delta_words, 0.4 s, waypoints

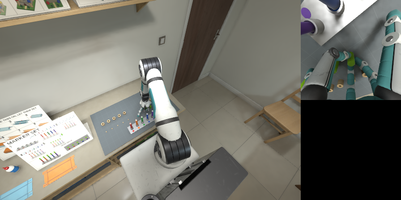R -46 964 612, 0 100 0, -55 0 84, 12, tips 0 -13 144, 106 -35 135, 8 12 144, -9 12 144, -106 -34 135. Base. Camera 1000, 0 80 60, 100 0 0

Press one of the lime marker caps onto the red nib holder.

R left 9 up 53 near 15 close 12t500514492i492503506m493489493r507490493l510503507 B500500500
